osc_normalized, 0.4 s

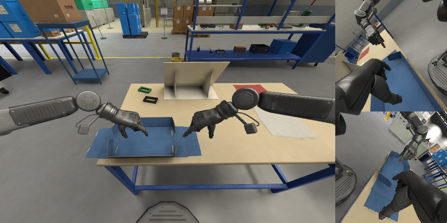R 392 -128 126, -1 8 -100, 1 100 8, 71, tips 15 -12 123, 15 104 124, 6 44 74, -10 40 66, -21 39 59. L 404 138 112, 0 -13 -99, -1 99 -13, 56, tips 15 2 124, 16 -94 125, 6 -44 74, -10 -40 66, -21 -39 60. Base. Head 0 39. Camera 122 0 532, 72 0 -70, 0 -100 0

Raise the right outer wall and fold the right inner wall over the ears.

[0.146, 0.385, 0.013, -0.033, -0.006, 0.002, -0.48, 0.000, 0.000, 0.000, 0.000, 0.000, 0.000, 0.000, 0.000, 0.000, 0.000, 0.000, 0.000, 0.000, 0.000, 0.000, 0.071, 0.375, 0.024, -0.111, -0.006, 0.003, 0.08, -0.003, -0.047, -0.023, -0.003, 0.038, -0.037, 0.000, 0.000, 0.000, 0.000, 0.000, 0.000, 0.000, 0.000, 0.000, 0.000, 0.000, 0.000, 0.000, 0.000]
